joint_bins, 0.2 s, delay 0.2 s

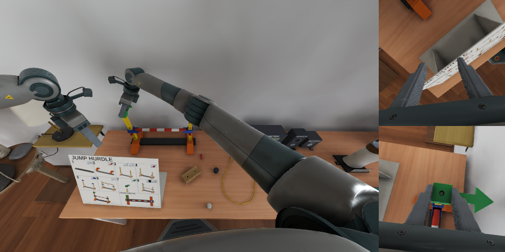R joints 74 -15 -62 44 -107 70 -31, 721 285 300, 8 54 -84, 99 -15 0, 36. L joints 107 62 -108 121 -85 85 14, 505 347 348, 0 1 -100, -68 -73 -1, 60. Torso joints 826. Base. Head -9 48. Camera 135 -8 789, 66 -10 -75, -15 -99 0

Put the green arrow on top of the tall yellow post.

127 128 127 126 128 126 126 51 128 128 128 128 128 128 128 120 128 128 128 128 128 128
